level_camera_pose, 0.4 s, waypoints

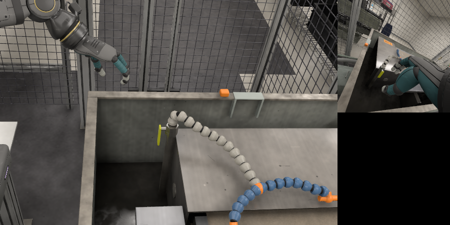R -73 555 723, 23 96 16, 90 -15 -41, 47, tips 13 10 105, 18 70 106, 3 71 105. Camera 1683, 7 67 74, 99 -10 0
R482639431523596516590485459047t500500500i500500500m500500500

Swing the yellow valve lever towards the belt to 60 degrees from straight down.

R489650428539590519572482433053t500496500i500502500m500501500
